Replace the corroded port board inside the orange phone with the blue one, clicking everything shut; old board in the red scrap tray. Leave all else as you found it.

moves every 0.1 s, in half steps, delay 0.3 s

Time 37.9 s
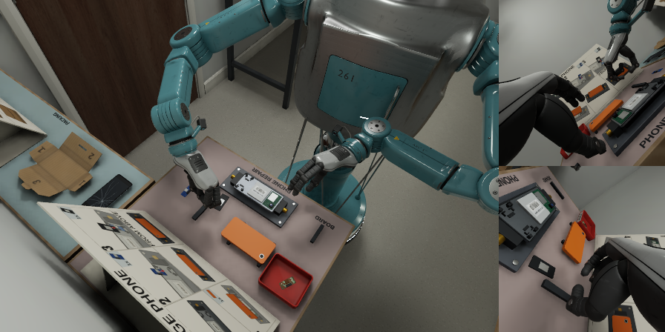C554 R473672351491597478569490428009t518530606i518564607m506543574e462630447 L535663355445573460559568543072t515497624i521410625m504410626e629633335

R462522533519484497500
R477530520
R488528511503498500500
R495516504
hold
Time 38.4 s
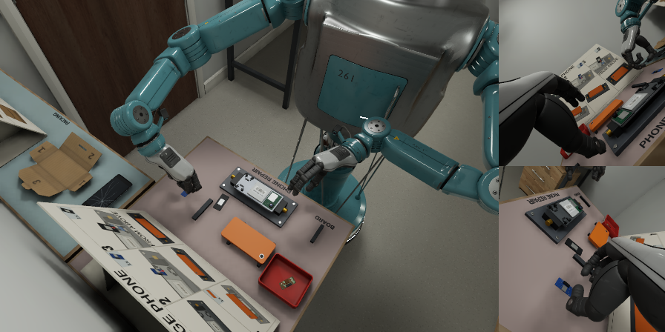C554 R460676363500600498582499443009t518529606i518564607m506543574e463627441 L535663355445573460559568543072t515497624i521410625m504410626e629633335

hold
hold
R510508494500502500500
R519518489500504500500
R518524490
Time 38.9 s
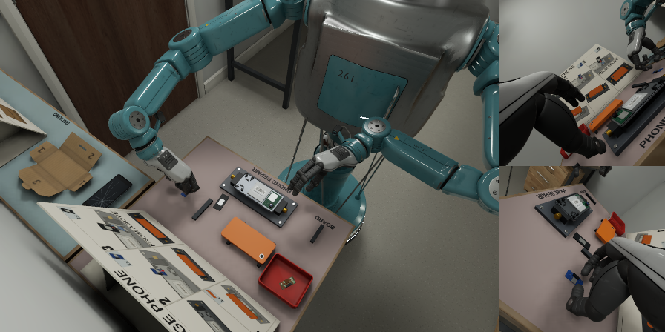C554 R459680364500600500582500443009t518529606i518564607m506543574e463628440 L535663355445573460559568543072t515497624i521410625m504410626e629633335

R507526496
hold
R500506500
hold
hold
